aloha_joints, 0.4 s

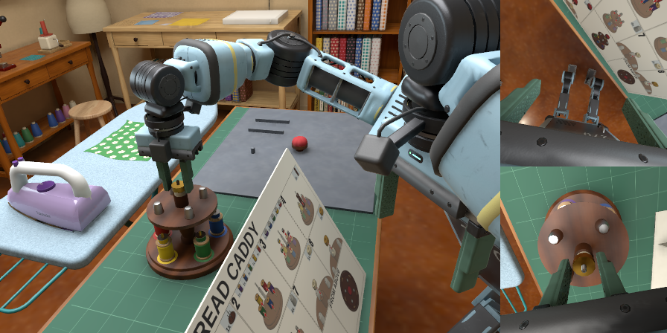R joints -26 131 64 81 111 -94 -27, 563 -372 167, 0 0 -100, -81 59 1, 34. L joints 144 18 -64 102 -59 115 -83, 362 53 299, 0 0 -100, 0 -100 0, 110. Torso joints 354. Base. Camera 618 301 592, -25 -82 -52, -94 33 -7
[2.508, 0.308, -1.120, 1.783, -1.028, 2.002, -1.454, 1.00, -0.458, 2.278, 1.126, 1.410, 1.931, -1.642, -0.468, 0.31, 0.354, 0.000, 0.000, 0.000]

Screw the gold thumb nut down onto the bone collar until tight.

[2.505, 0.309, -1.121, 1.784, -1.029, 2.000, -1.455, 1.00, -0.513, 2.262, 1.209, 1.413, 1.887, -1.672, -1.319, 0.31, 0.356, 0.000, 0.000, 0.000]
